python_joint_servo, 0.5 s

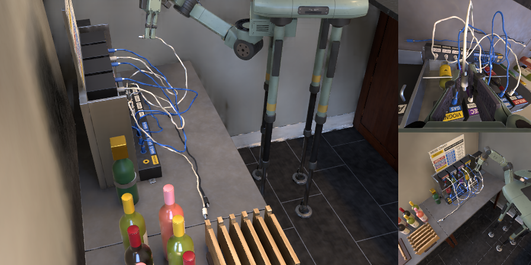R joints 27 110 -48 89 113 -106 45, 643 226 1154, 11 38 -92, -55 79 26, 14. Torso joints 579. Base. Camera 244 1830 1924, 10 -78 -62, -99 -10 -3
arm.servo_j([0.464, 1.914, -0.843, 1.555, 1.969, -1.853, 0.793])
arm.gripper.move(0.014)
torso.move(0.579)
base.move(0.000, 0.000, 0.000)

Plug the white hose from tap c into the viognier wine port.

arm.servo_j([0.293, 1.925, -1.021, 1.069, 1.948, -1.965, 0.676])
arm.gripper.move(0.000)
